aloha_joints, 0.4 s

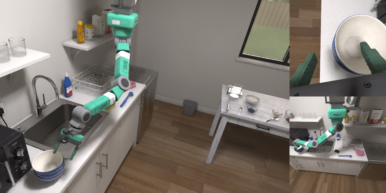R joints -21 -52 -121 56 -41 -52 -30, -732 99 1072, -56 24 -80, 0 96 28, 80. Torso joints 491. Base. Camera -1411 -348 1897, 86 8 -51, 16 -98 10
[-0.365, -0.908, -2.106, 0.979, -0.724, -0.911, -0.522, 0.73, 0.491, 0.000, 0.000, 0.000]

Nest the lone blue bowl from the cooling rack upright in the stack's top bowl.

[-0.492, -0.906, -2.103, 1.274, -0.700, -1.132, -0.603, 1.00, 0.491, 0.000, 0.000, 0.000]
